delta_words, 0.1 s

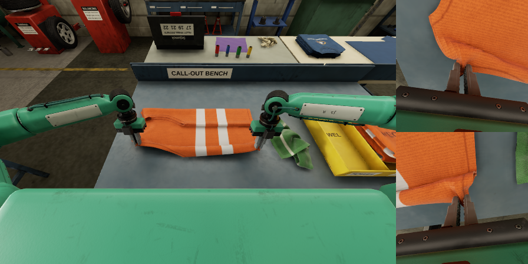R 271 524 279, -1 95 -30, 100 1 -1, 8. L -284 539 306, 0 95 -30, 100 0 -1, 8. Base. Head 0 56. Camera 1397, 0 83 56, 100 0 0

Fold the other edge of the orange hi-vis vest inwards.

R up 11 away 21 tipnear 5 close 1 L up 8 away 13 tipnear 5 close 2 B500500500
